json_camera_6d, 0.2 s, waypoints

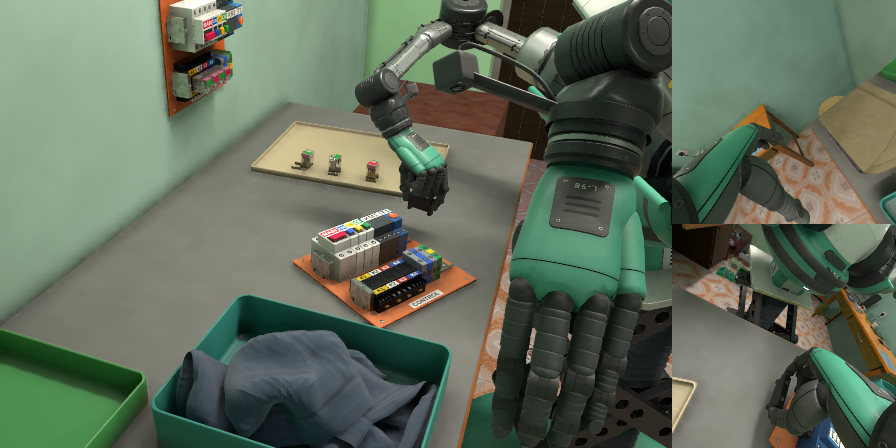R 159 -46 1213, -4 86 51, 82 32 -47, 26, tips 15 18 124, 15 75 125, 6 44 67, -10 40 59, -21 40 54. L 129 95 448, -4 87 50, 34 -46 82, 96, tips 15 12 123, 21 -106 124, 4 -106 125, -13 -107 122, -28 -104 102. Base. Camera 628, 4 -86 -50
{"right": {"position": [0.159, -0.046, 1.213], "rotation": [0.572, -0.403, 0.715, 0.820, 0.323, -0.473], "gripper": 0.026, "thumb": [0.015, 0.018, 0.124], "index": [0.015, 0.075, 0.125], "middle": [0.006, 0.044, 0.067], "ring": [-0.010, 0.040, 0.059], "little": [-0.021, 0.040, 0.054]}, "left": {"position": [0.129, 0.095, 0.448], "rotation": [-0.939, -0.200, 0.280, 0.342, -0.456, 0.822], "gripper": 0.096, "thumb": [0.015, 0.012, 0.123], "index": [0.021, -0.106, 0.124], "middle": [0.004, -0.106, 0.125], "ring": [-0.013, -0.107, 0.122], "little": [-0.028, -0.104, 0.102]}, "base": [0.000, 0.000, 0.000]}

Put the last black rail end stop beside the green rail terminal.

{"right": {"position": [0.164, -0.015, 1.162], "rotation": [0.667, -0.353, 0.656, 0.744, 0.365, -0.560], "gripper": 0.011, "thumb": [0.018, 0.050, 0.114], "index": [0.019, 0.043, 0.115], "middle": [0.006, 0.044, 0.064], "ring": [-0.010, 0.041, 0.058], "little": [-0.021, 0.040, 0.053]}, "left": {"position": [0.130, 0.095, 0.448], "rotation": [-0.934, -0.212, 0.287, 0.355, -0.454, 0.817], "gripper": 0.096, "thumb": [0.015, 0.012, 0.123], "index": [0.021, -0.106, 0.124], "middle": [0.004, -0.106, 0.125], "ring": [-0.013, -0.107, 0.122], "little": [-0.028, -0.104, 0.102]}, "base": [0.000, 0.000, 0.000]}
